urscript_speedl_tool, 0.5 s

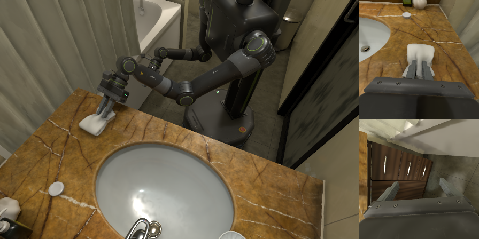R -169 957 931, -45 57 -69, -6 75 66, 110. L -270 698 518, -44 58 -68, -84 0 54, 15. Camera 1527, 3 81 58, 100 -4 0

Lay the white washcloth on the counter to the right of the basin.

speedl(in_tool([0.000, 0.000, 0.000, 0.00, 0.00, 0.00]), a=5) # right
rq_move(0) # right
speedl(in_tool([-0.003, 0.135, -0.006, 0.02, 0.01, -0.01]), a=5) # left
rq_move(231) # left
